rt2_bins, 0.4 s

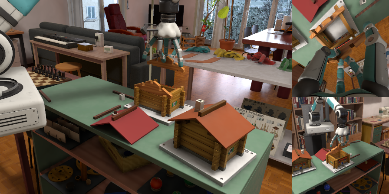R 689 128 214, -1 0 -100, 94 35 -1, 9, tips 0 -13 145, 89 -29 145, 7 10 145, -7 10 145, -89 -29 145. Base. Camera 87 -694 470, 49 78 -39, 85 -52 3

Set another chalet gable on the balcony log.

0 135 125 88 128 128 128 255 128 128 128 128 128 128 128 128 128 127 127 128 128 128 128 128 128 128
